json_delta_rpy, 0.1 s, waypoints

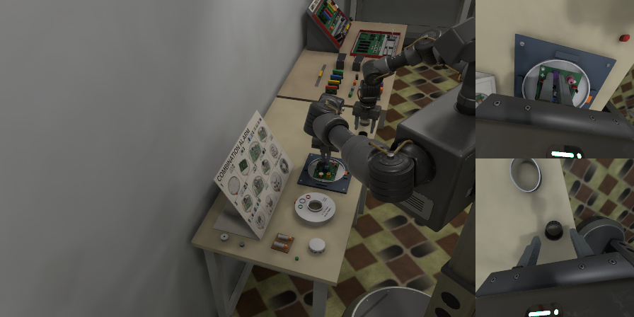R 584 -321 52, 1 0 -100, -91 -42 -1, 58. L 561 -57 41, 4 -6 -100, -86 -52 0, 9. Base. Camera -350 964 1227, 64 -41 -65, -60 -79 -9

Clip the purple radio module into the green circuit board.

{"right": {"position": {"x": 2.0, "y": -0.3, "z": -1.0}, "rotation": {"roll": 0.0, "pitch": 0.2, "yaw": 0.0}}, "left": {"position": {"x": 0.3, "y": 0.0, "z": 3.1}, "rotation": {"roll": -0.1, "pitch": 0.1, "yaw": 0.0}, "grip": 0.00}}
